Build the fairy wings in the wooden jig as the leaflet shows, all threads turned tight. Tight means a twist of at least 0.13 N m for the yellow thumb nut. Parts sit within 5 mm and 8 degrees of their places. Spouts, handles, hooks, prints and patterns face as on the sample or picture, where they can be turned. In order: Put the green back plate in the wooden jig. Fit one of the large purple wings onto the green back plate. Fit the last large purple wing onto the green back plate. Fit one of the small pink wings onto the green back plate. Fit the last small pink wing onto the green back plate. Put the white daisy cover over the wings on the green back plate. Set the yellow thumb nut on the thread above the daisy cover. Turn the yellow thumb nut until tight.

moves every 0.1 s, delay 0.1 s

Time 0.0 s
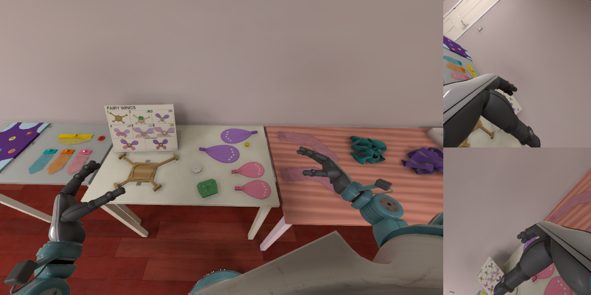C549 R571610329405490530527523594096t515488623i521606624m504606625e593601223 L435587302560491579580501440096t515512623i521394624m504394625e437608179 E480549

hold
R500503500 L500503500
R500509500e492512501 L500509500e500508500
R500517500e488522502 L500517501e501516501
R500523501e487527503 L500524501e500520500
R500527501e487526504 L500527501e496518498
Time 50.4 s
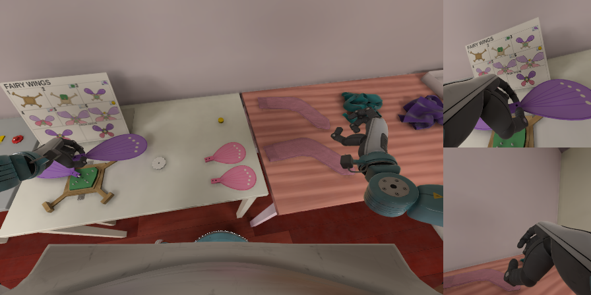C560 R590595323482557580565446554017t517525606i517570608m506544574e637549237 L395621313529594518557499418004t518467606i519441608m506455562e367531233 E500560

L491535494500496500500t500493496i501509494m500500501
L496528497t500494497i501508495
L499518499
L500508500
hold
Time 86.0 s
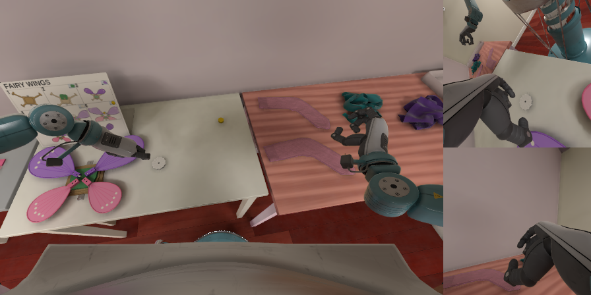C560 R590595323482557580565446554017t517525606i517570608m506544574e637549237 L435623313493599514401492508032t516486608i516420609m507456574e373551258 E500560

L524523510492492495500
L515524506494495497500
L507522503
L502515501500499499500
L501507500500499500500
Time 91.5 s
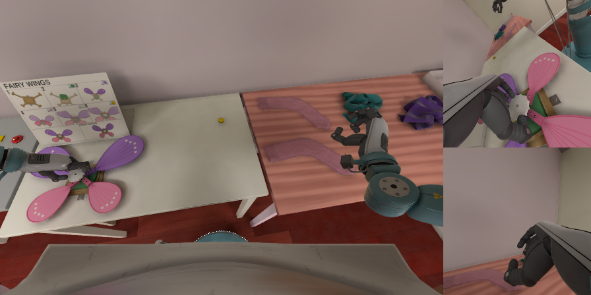C560 R590595323482557580565446554017t517525606i517570608m506544574e637549237 L383634303500600501407500463027t516482607i516423607m507456563e368543241 E500560

L500505500
L500506500
L500506500
L500506500
L500506500
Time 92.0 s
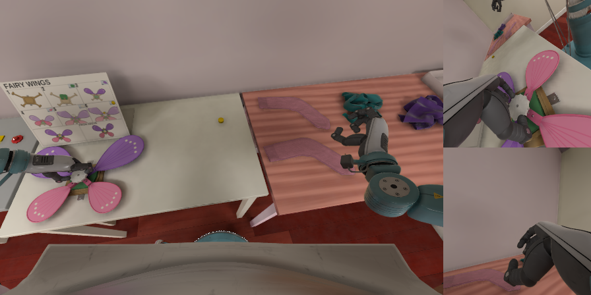C560 R590595323482557580565446554017t517525606i517570608m506544574e637549237 L383637303500600500407500463027t516482607i516423607m507456563e368545242 E500560

L500506500
hold
L500500500
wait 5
Lt500495499m500499499
Lt500498500i500502500
L500500500t500501500i500499500m500501500
Lm500501501
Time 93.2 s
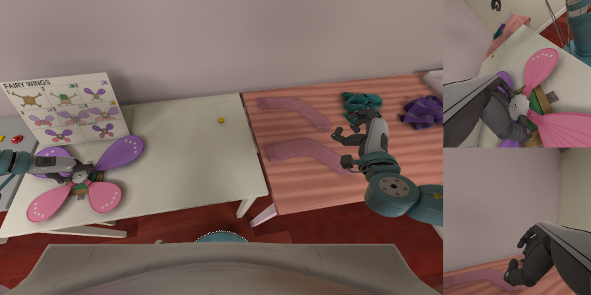C560 R590595323482557580565446554017t517525606i517570608m506544574e637549237 L383638303500600501407500463028t516483607i516422607m507456563e368546243 E500560

Lt500502500i500498501
Lt500502501i500498502
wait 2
Li499500501
L500500500
L500499500
L500497500i500499501
L500494500
L500490500t499501500i500500499m500500505
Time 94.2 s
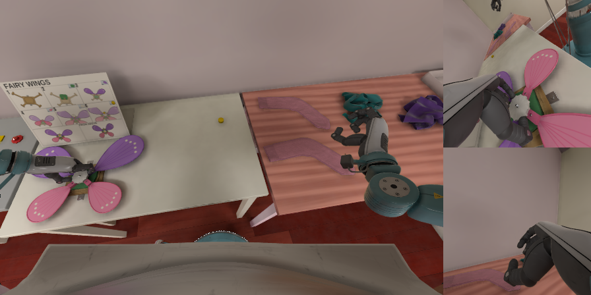C560 R591595323482557580565446554017t517525606i517570608m506544574e637549237 L383638303500600500407500463031t516485608i515421610m507456563e368545242 E500560

L500487500m500500506
L500479501m500500506
L500471501m500500506
L500471500
L500477499m500500503
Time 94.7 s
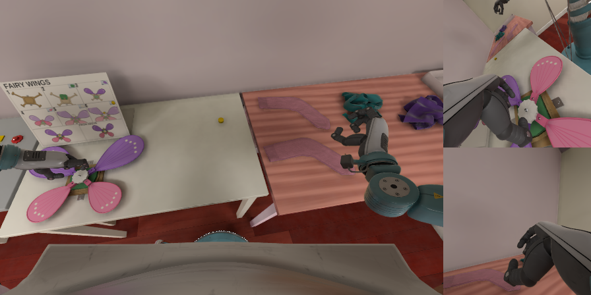C560 R591595323482557580565446554017t517525606i517570608m506544574e637549237 L383628303500600501407500463032t516486608i516421609m507456571e367540239 E500560

L500487500m500500502
L500495500
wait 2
L500500500t500500501i500500501
Lt501503505i500496507m499500506
Lt502510512i502487514m498495525
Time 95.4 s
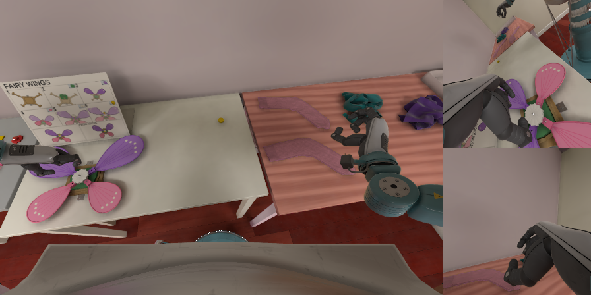C560 R590595323482557580565446554017t517525606i517570608m506544574e637549237 L383622303500600500407500463032t516486608i516421609m507457574e367537237 E500560

Lt500519515i504479514m498470545
Lt498522510i507482509m501448543
Lt500517503i506490502m502443526
Lt499508499i502498500m500466508
Lt500503499i502498500m500482500
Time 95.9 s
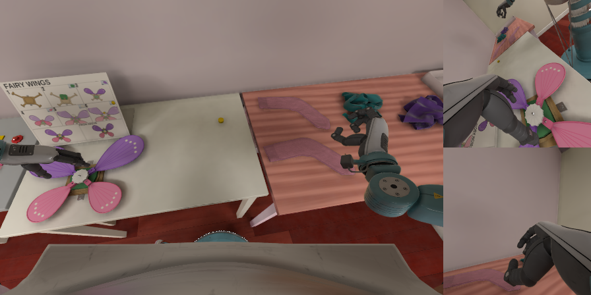C560 R590595323482557580565446554017t517525606i517570608m506544574e637549237 L383622303500600500407500463090t515509624i522396625m506412625e367537237 E500560

hold
hold
hold
hold
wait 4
L510499505502498500500t500491502i500506501m500503500
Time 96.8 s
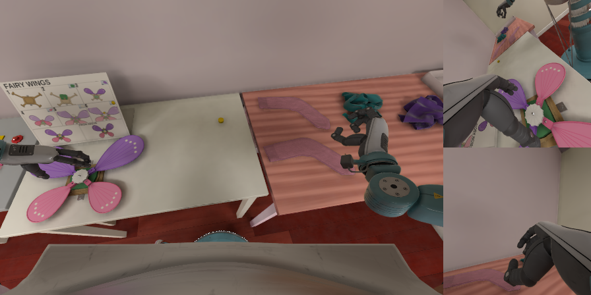C560 R590595323482557580565446554017t517525606i517570608m506544574e637548237 L383622303500600500407500463096t515512623i524394624m506394625e367537237 E500560

L522499511505495500500t500486502i500512501m500509500
L533499516508492500500t500484501i500514501m500512500
L539499520510491499500t500488500i500512500m500512500
L543499522511490498500t500490500i500511500m500512500
L544499522511489498500t500488500i500511500m500512500
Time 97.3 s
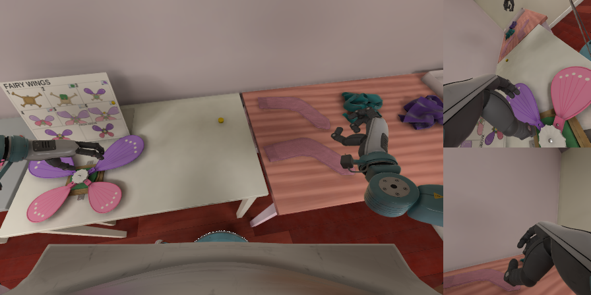C560 R590595323482557580565446554017t517525606i517570608m506544574e637549237 L395622309500599511411505454073t516496625i524409626m506406625e367536236 E500560

L539499519510491498500t500486500i500512500m500512500
L533499517509493498500t500489500i500512500m500512500
L529499515508493498500t500497500i500505500m500511500
L526499513507494498500t500498500i500504500m500505500
L522499511505495498500t500501500m500500499
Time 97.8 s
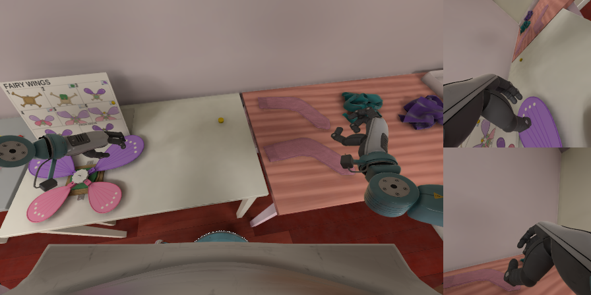C560 R590595323482557580565446554017t517525606i517570608m506544574e637549237 L416621320500596528421518442040t515481625i524426626m506425625e367541239 E500560

L520499510504495499500t500495499i500505499m500501499
L520500510504495499500t499500500i500501500m500501500
L522500511505495498500t500496499i500502500m500503500
L532500517505493497500t499500500i500499500m500501500
L541500523505491496500t500499500m500501500
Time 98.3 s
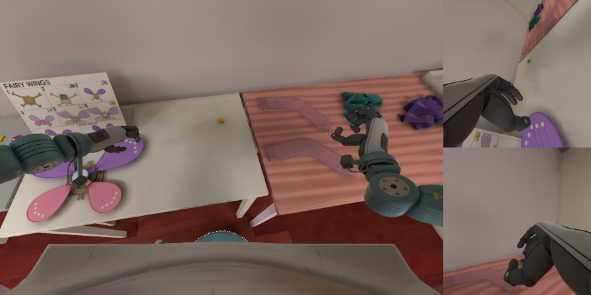C560 R590595323482557580565446554017t517525606i517570608m506544574e637549237 L428621326501593536427525437035t515478624i524429625m506427625e369548243 E500560

L546499527504489496500t500501500i500499500
L547499527502489496500
L548500526499489496500
L547501527497489496500e537540533
L547501527495489496500e542533537
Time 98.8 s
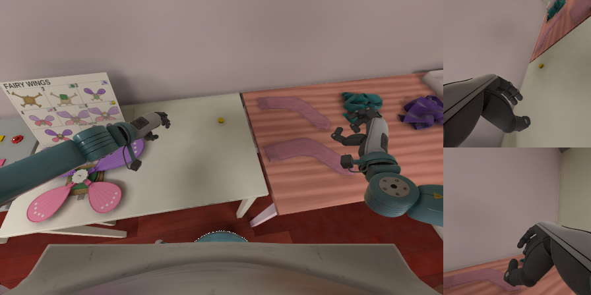C560 R591595323482557580565446554017t517525606i517570608m506544574e637549237 L453621339501592538443531424036t515479624i524428625m506428625e381572255 E500560

L547502526492490496500
L546503526490490496500
L546502526490490497500
L546502526489489498500
L546503526489489498500
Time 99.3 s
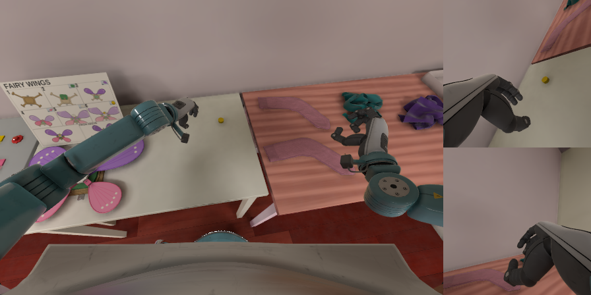C560 R591595323482557580565446554017t517525606i517570608m506544574e637549237 L478622352500597523460521411036t515479624i524428625m506428625e406586274 E500560

L545506526489490498500
L544508525490490498500
L539512523491491499500
L532515518493492499500
L520518512496495500500
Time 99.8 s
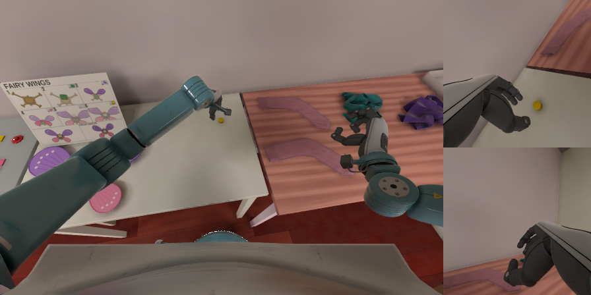C560 R590595323482557580565446554017t517525606i517570608m506544574e637549237 L500627364500600503478503403036t515479624i524428625m506428625e437584289 E500560

L510518506498498500500
L503511503
L501504501
hold
hold
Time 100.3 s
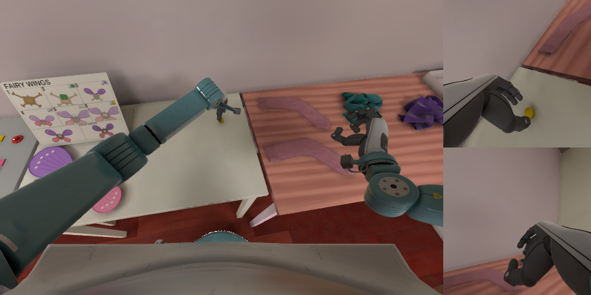C560 R590595323482557580565446554017t517525606i517570608m506544574e637549237 L505632366500600500481500402036t515479624i524428625m506428625e448582290 E500560

L499501500
L499504500
L499509500e499500500
L500514499
L500516500501499500500
L501514500
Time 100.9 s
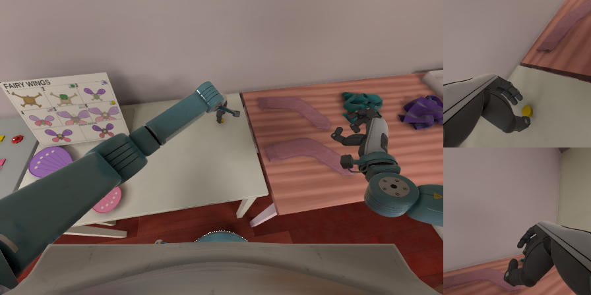C560 R591595323482557580565446554017t517525606i517570608m506544574e637549237 L504636366500600500481500402036t515479624i524428625m506428625e447582290 E500560

L500509500500500500500
hold
hold
hold
Lt500496500i500505500m500504500
hold
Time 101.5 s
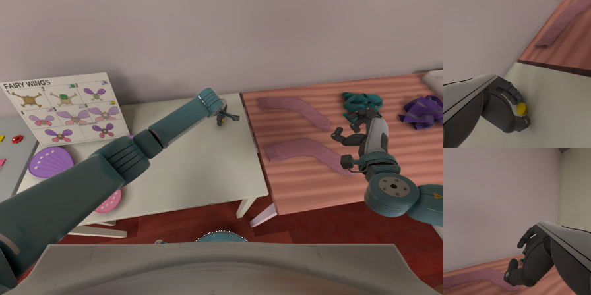C560 R591595323482557580565446554017t517525606i517570608m506544574e637549237 L504640366500600500481500402036t515479624i524428625m506428625e449583289 E500560

Lt500496500i500505500m500504500
Lt500497500i500505500m500504500
Lt500497500i500505500m500504500
Lt500497500i500505500m500504500
Lt500497500i500505500m500504500
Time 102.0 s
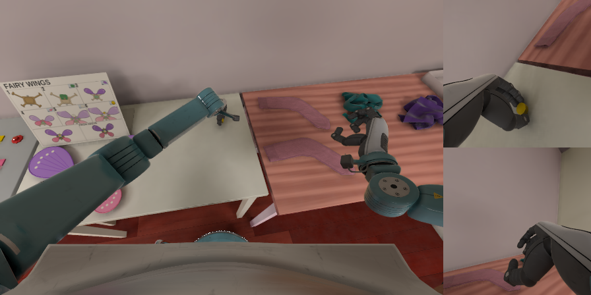C560 R591595323482557580565446554017t517525606i517570608m506544574e637549237 L504640366500600500481500402024t515474624i524435625m506434625e449583289 E500560

Lt500496500i500505500m500504500
Lt500501500i500500499m500504500
Li500499499m500504500
Lt500498500i500503500m501500500
Lt501492499i499505500m500500499
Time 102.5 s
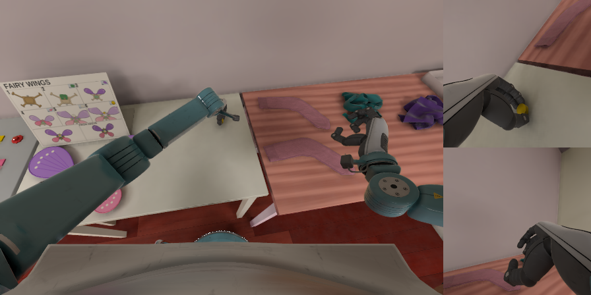C560 R590595323482557580565446554017t517525606i517570608m506544574e637549237 L504640366500600500481500402020t515474624i524438625m506438625e449583289 E500560

Lt501489498i499506499m500501499
Lt501492498
Lt501492498m500503499
hold
hold
L500487500
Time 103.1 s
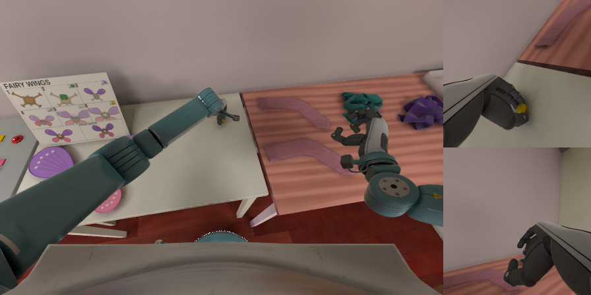C560 R590595323482557580565446554017t517525606i517570608m506544574e637549237 L504640366500600500481500402018t515472624i524439626m506438625e449583289 E500560

L499473499
L493462497500497500500
L484459492500494500500
L471468484500490500500e469503497
L460482478500486500500t501491498i499506498m500503499
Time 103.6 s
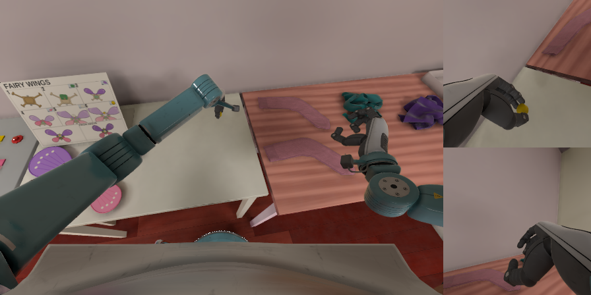C560 R590595323482557580565446554017t517525606i517570608m506544574e637549237 L501626364500600500485501401018t515472624i524439626m506439625e443582290 E500560

L454493475500483500500t501490498m500504499
L453498474499483500500i499507498
L453501474499483501500t502489497
L453501475499483501500
L454501475499483500500e470506479
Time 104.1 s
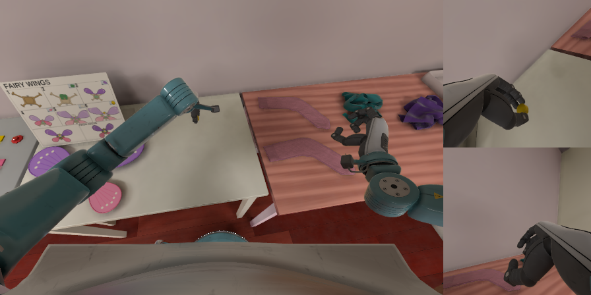C560 R590595323482557580565446554017t517525606i517570608m506544574e637548237 L478621352500600501513501401017t515472624i524440626m506439625e425588282 E500560

L454501474500483500500e470504478
L453501474500482500500
L453501474499483501500
L453501475499483501500
L454501475499483500500
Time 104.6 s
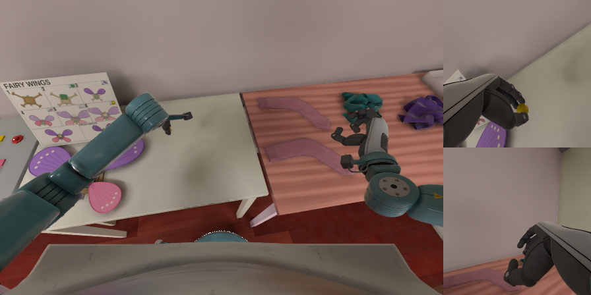C560 R591595323482557580565446554017t517525606i517570608m506544574e637549237 L453621339500600501543501410017t515471624i524439626m506439625e409591270 E500560

L454500475500483500500e473495475
L454500475500483501500
L454500475499483501500
L454500475499483500500
L454500475500483500500
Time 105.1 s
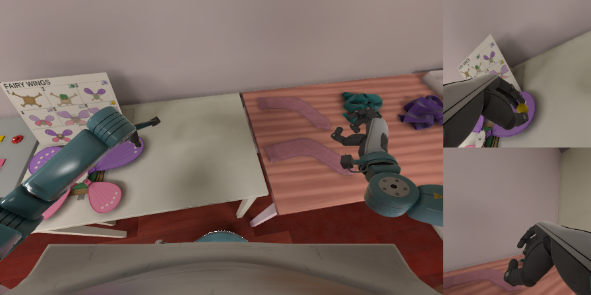C560 R591595323482557580565446554017t517525606i517570608m506544574e637549237 L429621326500600501569500427017t515471624i524439626m507439625e395589256 E500560

L454500475500484501500
L454500475500484501500e477482473
L454501475499483500500e477479473
L454501475499483500500
L454502475500483500500
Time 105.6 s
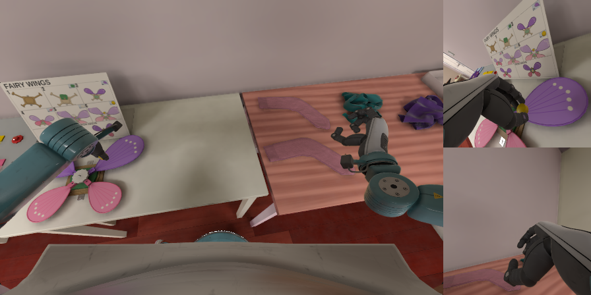C560 R590595323482557580565446554017t517525606i517570608m506544574e637549237 L406621314500600501586500449017t515471624i524439626m507439625e383581242 E500560

L459506477500485501500
L466510481500488501500
L477515488500492500500
L487517493499495500500
L494511497
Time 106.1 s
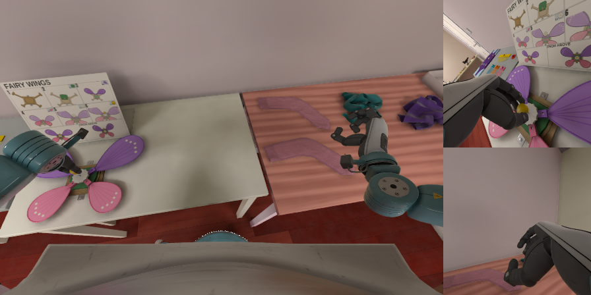C560 R591595323482557580565446554017t517525606i517570608m506544574e637549237 L384625303500600501597500474017t515471624i524439626m507439625e377574230 E500560

L499504499
Lt503490498m499504498
hold
hold
L500501500
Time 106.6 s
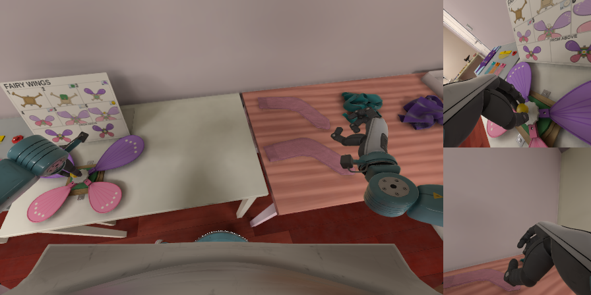C560 R591595323482557580565446554017t517525606i517570608m506544574e637549237 L383628302500600500597500476017t516471624i524439626m506439625e378574229 E500560

L500503500
L500504500t501491498m500502499
L500504500t500493498i499506498m501501499
L499504500
L499505500
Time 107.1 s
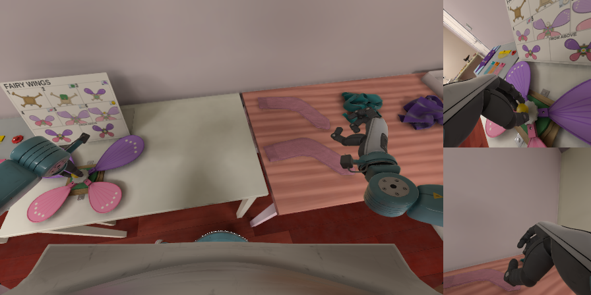C560 R590595323482557580565446554017t517525606i517570608m506544574e637549237 L383630302500600500597500476017t516472624i524439626m506439625e378575229 E500560

L500506500
L500506500
L500505500
hold
L500500500
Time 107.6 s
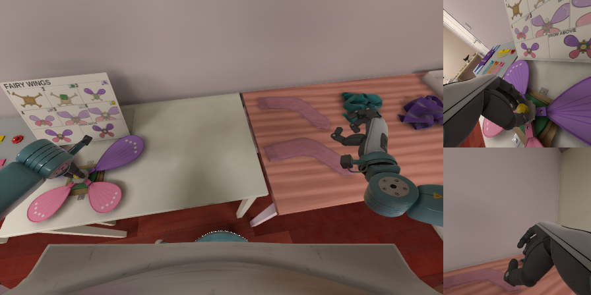C560 R590595323482557580565446554017t517525606i517570608m506544574e637549237 L383632302500600500597500476017t515472624i525440625m507439624e379576229 E500560

Lt503491498m499502500
hold
hold
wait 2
L500501500500512500500t502492499
L500501500501526500500
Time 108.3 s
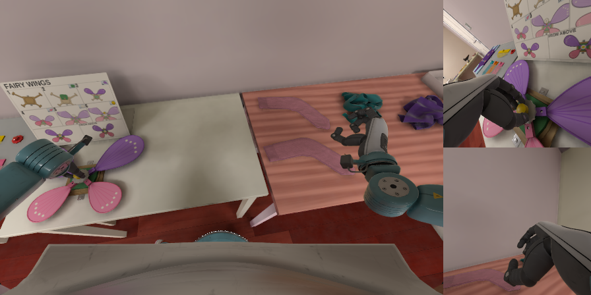C560 R590595323482557580565446554017t517525606i517570608m506544574e637549237 L383632302500600500597500476017t515472624i525440625m506439625e379576229 E500560

L500501500500539500500t502492498e483462477
L501502500500548499500t501490497i498506498e491470468
L501502500500554500500t501489497i498507498m500502499e494471469
L500502499500555500500
L500502499500548500500m501503499
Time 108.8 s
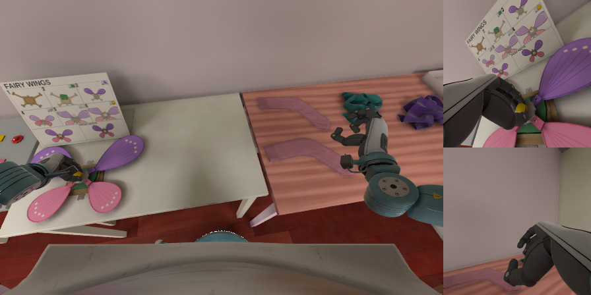C559 R590595323482557580565446554017t517525606i517570608m506544574e637549237 L383632302500600500548500412017t516471624i524439626m506439625e373561217 E500560

L500502499500539499500t501491498
L500502499500534499500e492472513
L499502499500530500500
L499502500500526500500
L499502500500523500500e499499507
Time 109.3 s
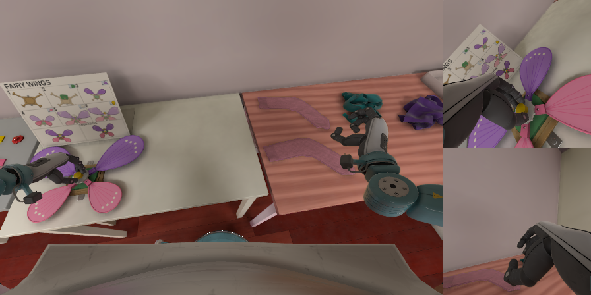C560 R590595323482557580565446554017t517525606i517570608m506544574e637549237 L383633302500600500484500401017t515471624i524440626m507439625e368544220 E500560

L498501500500521500500
L498501499500521500500e501509503
L499502499499524500500e501512506
L500502499499531500500
L501502500500537500500
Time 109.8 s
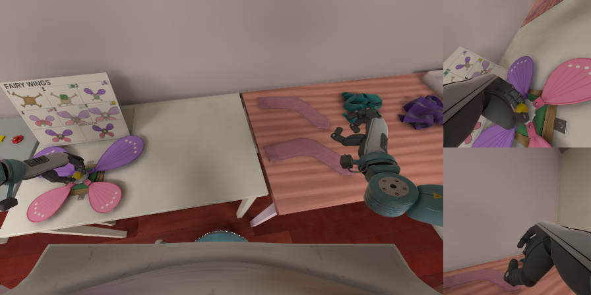C560 R590595323482557580565446554017t517525606i517570608m506544574e637549237 L383632302500600500445500416017t516472624i524440626m507439625e368546223 E500560

L500501500500535499500e498494533
L498500499500526499500e499495526
L498500499500519500500e501506514
L499501499500517500500
L499501500500517500500t499490497
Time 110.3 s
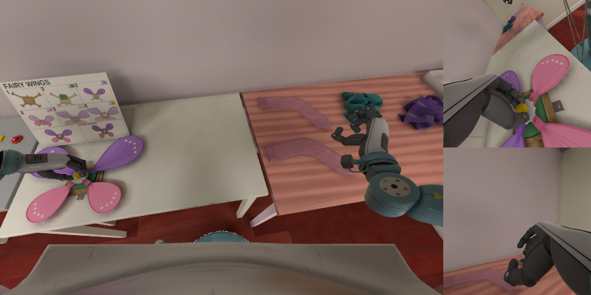C560 R590595323482557580565446554017t517525606i517570608m506544574e637549237 L383632302500600500412501453017t517471624i524440626m507439625e367546234 E500560

L499501500499517500500
L499501500499517500500
L499501500500525500500
L499501500500537501500
L499501500500543501500
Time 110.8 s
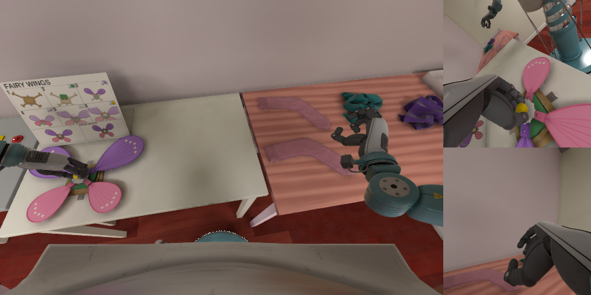C560 R590595323482557580565446554017t517525606i517570608m506544574e637549237 L383632302501600500401501489017t516470624i524439626m507438625e370558238 E500560

L499501501499540500500t500492498i498509497
L499501501499530500500
L500500501499516501500
hold
hold
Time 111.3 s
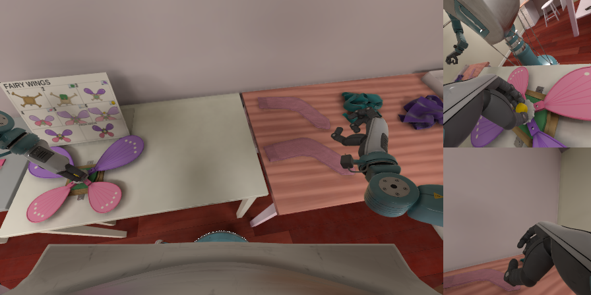C560 R590595323482557580565446554017t517525606i517570608m506544574e637549237 L383632302500600500408500540017t515470624i524439626m507438625e376566250 E500560

L499501501500500500500
hold
Le503505500
Le505509500
L500501501500501500500t500496499i499505498m500503499
L500501501500504500500t500499500i500501500m500501500
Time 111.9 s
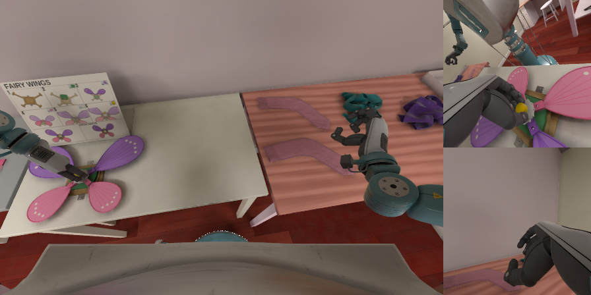C560 R590595323482557580565446554017t517525606i517570608m506544574e637549237 L383633302500600500408501540017t515470624i524439626m507438625e377568250 E500560

L499500501500499500500t500501500i500499500m500499500
L499500501500486500500t500501500i500498500m500498500
L500500500500471501500t500502500i500498500m500497500
L501499500500458500500t500503500i500498500
L501499500500452500500t500505500i499492500m500494500
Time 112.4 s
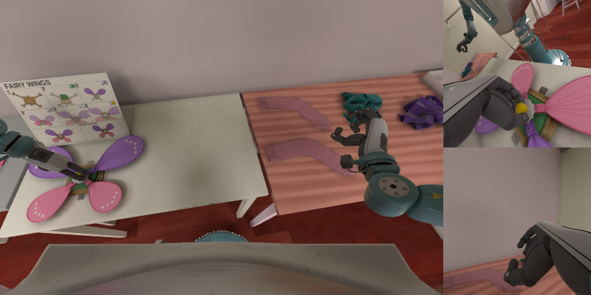C560 R590595323482557580565446554017t517525606i517570608m506544574e637549237 L383633302500600500401500515022t515472624i525436626m507435626e376568246 E500560

L501498500500452499500t500503500i499493499e493490457
L502498500500452499500i499495500m500496500e500500455
L501500500500450500500i500499500
L499501499500447501500
L500500499500447500500e510503459
